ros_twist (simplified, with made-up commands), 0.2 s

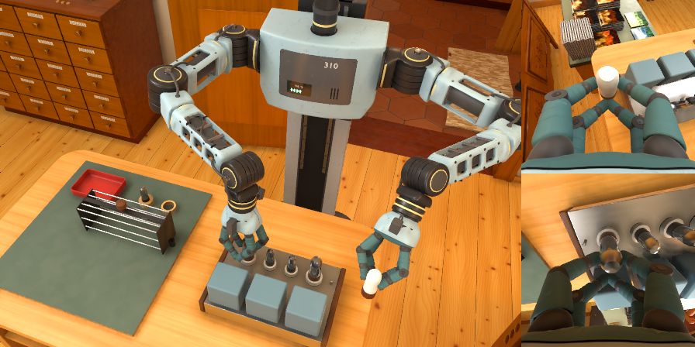R 565 -73 113, 18 2 -98, 22 97 6, 17, tips 18 -14 128, 19 20 130, -19 4 129, -19 -4 129. L 611 216 194, 70 -25 -67, -34 -94 0, 19, tips 19 17 130, 19 -18 130, -19 -4 130, -19 4 130. Base. Camera 1120 124 976, -67 -18 -72, -26 97 0

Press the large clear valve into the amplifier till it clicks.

right_twist: {linear: {x: -0.003, y: -0.001, z: 0.021}, angular: {x: 0.00, y: 0.00, z: 0.00}}
right_gripper: {position: 0.003}
right_thumb: {thumb_x: 0.000, thumb_y: 0.000, thumb_z: 0.000}
right_index: {index_x: 0.000, index_y: 0.000, index_z: 0.000}
right_middle: {middle_x: 0.000, middle_y: 0.000, middle_z: 0.000}
right_ring: {ring_x: 0.000, ring_y: 0.000, ring_z: 0.000}
left_twist: {linear: {x: 0.002, y: 0.000, z: -0.001}, angular: {x: 0.00, y: 0.00, z: 0.00}}
left_gripper: {position: 0.004}
left_thumb: {thumb_x: 0.000, thumb_y: 0.000, thumb_z: 0.000}
left_index: {index_x: 0.000, index_y: 0.000, index_z: 0.000}
left_middle: {middle_x: 0.000, middle_y: 0.000, middle_z: 0.000}
left_ring: {ring_x: 0.000, ring_y: 0.000, ring_z: 0.000}
cmd_vel: {linear: {x: 0.000, y: 0.000}, angular: {z: 0.00}}
